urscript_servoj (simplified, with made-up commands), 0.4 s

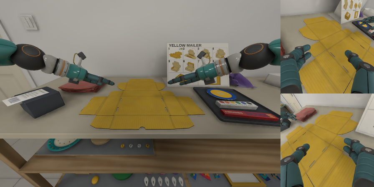R joints 66 64 -71 86 125 -19 56, 614 -176 905, 53 66 -52, 67 -71 -22, 91, tips 0 -56 146, 12 52 147, -12 52 147. L joints 66 63 -72 86 119 -18 60, 617 168 900, 54 -65 -53, -68 -71 19, 91, tips 0 57 146, 12 -52 147, -12 -52 147. Torso joints 479. Base. Head 0 28. Camera 200 0 1061, 88 0 -47, 0 -100 0
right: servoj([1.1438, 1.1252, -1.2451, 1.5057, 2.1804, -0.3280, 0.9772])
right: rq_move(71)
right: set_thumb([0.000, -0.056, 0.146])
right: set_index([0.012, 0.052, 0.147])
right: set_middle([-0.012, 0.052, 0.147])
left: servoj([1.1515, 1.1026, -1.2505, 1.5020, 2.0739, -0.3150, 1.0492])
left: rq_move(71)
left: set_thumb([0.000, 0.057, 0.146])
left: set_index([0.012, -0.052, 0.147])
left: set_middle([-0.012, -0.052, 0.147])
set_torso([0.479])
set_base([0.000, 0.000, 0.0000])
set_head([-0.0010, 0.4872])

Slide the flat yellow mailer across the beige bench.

right: servoj([1.0782, 1.0097, -1.1728, 1.3522, 2.1936, -0.3560, 0.8695])
right: rq_move(73)
right: set_thumb([0.000, -0.054, 0.146])
right: set_index([0.012, 0.053, 0.147])
right: set_middle([-0.012, 0.053, 0.147])
left: servoj([1.0965, 0.9934, -1.1980, 1.3482, 2.1306, -0.3346, 0.9116])
left: rq_move(73)
left: set_thumb([0.000, 0.054, 0.146])
left: set_index([0.012, -0.053, 0.147])
left: set_middle([-0.012, -0.053, 0.147])
